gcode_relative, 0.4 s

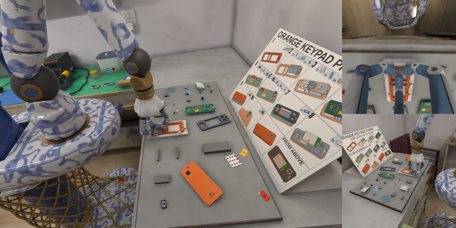R 354 -56 29, 0 0 -100, 63 78 0, 14, tips 0 -15 132, 13 9 132, -12 7 131. Base. Camera 373 -513 453, 8 77 -63, 97 -21 -12

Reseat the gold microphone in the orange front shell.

G91 G1 X0.0 Y0.1 Z4.8 A0.0 B0.0 C0.0 S15.7
M100 (middle) -1.0 0.2 0.5
